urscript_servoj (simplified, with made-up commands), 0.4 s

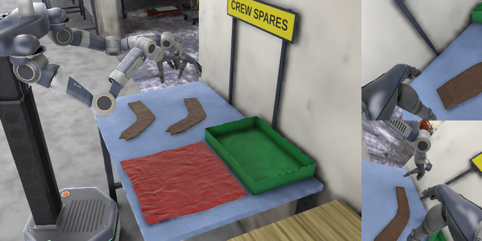R joints 5 62 -41 76 50 -73 -18, 597 59 1077, 22 10 -97, 49 85 20, 96, tips 15 -12 123, 21 106 124, 4 106 125, -13 107 122, -28 104 102. L joints 32 68 -60 49 41 -61 21, 712 314 954, 0 0 -100, -99 -17 0, 96, tips 15 12 123, 21 -106 124, 4 -106 125, -13 -107 122, -28 -104 102. Torso joints 623. Base. Camera 604 -1459 1724, 2 86 -51, 100 -4 -2
right: servoj([0.0899, 1.0796, -0.7162, 1.3231, 0.8649, -1.2794, -0.3122])
right: rq_move(0)
right: set_thumb([0.015, -0.012, 0.123])
right: set_index([0.021, 0.106, 0.124])
right: set_middle([0.004, 0.106, 0.125])
right: set_ring([-0.013, 0.107, 0.122])
right: set_little([-0.028, 0.104, 0.102])
left: servoj([0.5639, 1.1788, -1.0426, 0.8612, 0.7086, -1.0582, 0.3687])
left: rq_move(0)
left: set_thumb([0.015, 0.012, 0.123])
left: set_index([0.021, -0.106, 0.124])
left: set_middle([0.004, -0.106, 0.125])
left: set_ring([-0.013, -0.107, 0.122])
left: set_little([-0.028, -0.104, 0.102])
set_torso([0.623])
set_base([0.000, 0.000, 0.0000])

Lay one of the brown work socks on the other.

right: servoj([0.1789, 1.1351, -0.9967, 1.2231, 0.9707, -1.1436, -0.1369])
left: servoj([0.5642, 1.1807, -1.0419, 0.8627, 0.7095, -1.0611, 0.3687])
set_torso([0.622])
set_base([0.000, 0.000, 0.0001])
